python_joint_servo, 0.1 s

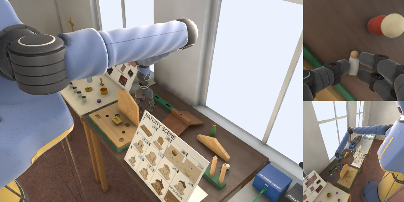R joints 85 12 -127 85 -52 -2 -141, 749 -13 46, 0 0 -100, 57 -82 0, 11, tips 0 -17 176, 15 18 178, -15 17 178. Torso joints 918. Base. Camera -199 -813 1048, 63 50 -60, 61 -79 -1
arm.servo_j([1.487, 0.210, -2.221, 1.479, -0.900, -0.037, -2.458])
arm.gripper.move(0.011)
arm.move_thumb(0.000, -0.017, 0.176)
arm.move_index(0.015, 0.018, 0.178)
arm.move_middle(-0.015, 0.017, 0.178)
torso.move(0.918)
base.move(0.000, 0.000, 0.000)

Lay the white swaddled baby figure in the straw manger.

arm.servo_j([1.507, 0.224, -2.205, 1.509, -0.920, -0.035, -2.423])
arm.gripper.move(0.000)
arm.move_thumb(0.000, -0.009, 0.173)
arm.move_index(0.015, 0.011, 0.176)
arm.move_middle(-0.015, 0.010, 0.176)
